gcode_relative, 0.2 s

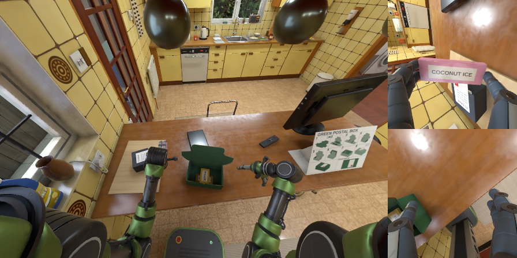R 433 -300 125, 17 0 -99, -49 -87 -9, 126, tips 0 -75 145, 12 74 146, -12 74 147. L 523 216 162, 78 18 -60, -60 -4 -80, 116, tips 0 67 146, 12 -67 147, -12 -67 147. Base. Camera 112 5 840, 68 4 -74, 6 -100 0

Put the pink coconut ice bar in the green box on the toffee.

T2 G91 G1 X-16.7 Y-31.9 Z-6.1 A-9.9 B2.3 C8.6 S101.4
